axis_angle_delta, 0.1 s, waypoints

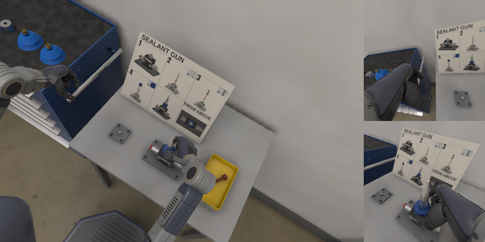R 476 -39 119, -10 46 -88, 98 21 -1, 24, tips 14 20 124, 18 74 125, 7 44 67, -10 41 58, -21 40 53. L 434 326 240, 15 -31 -94, -91 -42 0, 21, tips 15 -22 124, 15 -73 125, 6 -43 74, -10 -40 66, -21 -39 59. Base. Camera 174 -118 959, 45 11 -88, 50 -85 15

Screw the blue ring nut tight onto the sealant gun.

right position: 0.0 0.1 0.0; rotation: 0.00 -0.01 -1.00 28.8; gripper: 0.9; thumb: 0.4 2.9 -0.8; index: 0.1 -2.9 -0.9; middle: 0.0 0.0 -0.3; ring: 0.0 0.1 -0.2; little: 0.0 0.1 -0.2
left position: 0.0 0.0 -0.1; rotation: 0.29 -0.30 -0.91 0.1; gripper: 2.1; thumb: 0.0 0.0 0.0; index: 0.0 0.1 0.0; middle: 0.0 0.0 0.0; ring: 0.0 0.0 0.0; little: 0.1 0.0 -0.1
base: 0.0 0.0 0.0
